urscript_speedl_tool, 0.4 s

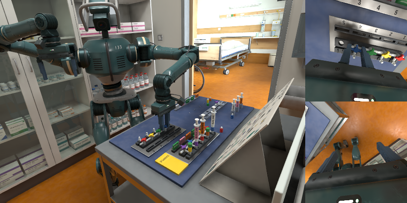R -405 153 755, 0 100 0, -97 0 -23, 110. L 26 410 719, 0 100 0, -70 0 -72, 27. Base. Camera 465, -3 37 93, 100 7 0

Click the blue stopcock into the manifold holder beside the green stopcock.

speedl(in_tool([0.000, 0.000, 0.000, 0.00, 0.00, 0.00]), a=5) # right
rq_move(0) # right
speedl(in_tool([-0.001, 0.000, 0.043, 0.00, 0.00, 0.00]), a=5) # left
rq_move(255) # left
set_base([0.000, 0.000, 0.000])
